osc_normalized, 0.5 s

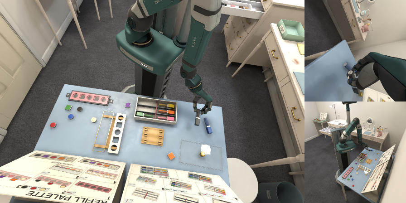R 103 438 875, 41 23 -88, -45 89 2, 16, tips 15 30 124, 21 61 125, 4 61 125. Base. Camera 566 404 1599, -42 -23 -88, -60 79 9

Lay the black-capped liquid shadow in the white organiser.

[0.546, -0.115, 0.063, -0.002, 0.193, -0.521, 0.98, 0.004, 0.023, -0.006, 0.002, -0.013, -0.002, 0.000, 0.000, 0.000, 0.000, 0.000, 0.000]
